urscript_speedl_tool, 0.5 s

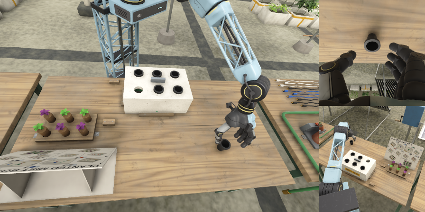R 411 612 277, 6 95 -32, 99 -3 10, 88, tips 0 -57 176, 30 54 178, 0 55 178, -30 54 178. Camera 716, 10 81 58, 99 -12 0

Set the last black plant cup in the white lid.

speedl(in_tool([0.021, 0.002, 0.049, 0.00, 0.00, 0.00]), a=5)
rq_move(137)
set_thumb([0.000, 0.020, 0.000])
set_index([0.000, -0.020, 0.000])
set_middle([0.000, -0.020, 0.000])
set_ring([0.000, -0.021, 0.000])
